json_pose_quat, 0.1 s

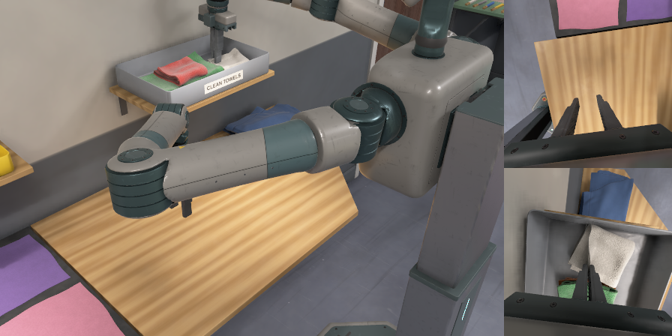R 801 -69 390, 9 0 -100, -100 0 -9, 3. L 459 397 213, 0 0 -100, 100 0 0, 43. Base. Camera -362 1008 1015, 56 -61 -56, -73 -68 0
{"right": {"position": [0.801, -0.069, 0.390], "rotation": [0.031, -0.706, 0.707, -0.032], "gripper": 0.003}, "left": {"position": [0.459, 0.397, 0.213], "rotation": [0.001, 0.708, 0.706, 0.000], "gripper": 0.043}, "base": [0.000, 0.000, 0.000]}

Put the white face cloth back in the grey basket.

{"right": {"position": [0.800, -0.069, 0.401], "rotation": [0.037, -0.706, 0.707, -0.037], "gripper": 0.005}, "left": {"rotation": [0.000, 0.708, 0.706, -0.001]}}
